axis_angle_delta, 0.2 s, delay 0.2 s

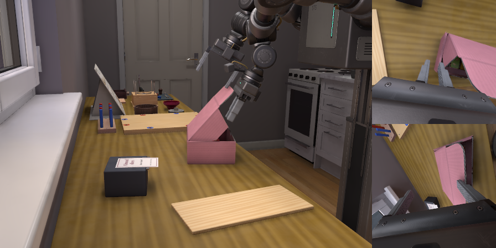R 506 -31 1080, 50 -7 -86, -86 12 -50, 110. L 481 143 972, 45 -7 -89, -8 -100 4, 22. Camera 741 1196 1206, -11 -97 -23, -99 11 0

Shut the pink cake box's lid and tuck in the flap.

right position: 0.1 0.1 0.0; rotation: -0.63 0.78 0.06 0.1; gripper: 11.0
left position: 3.0 4.7 -2.0; rotation: -0.49 0.42 0.76 38.6; gripper: 6.2
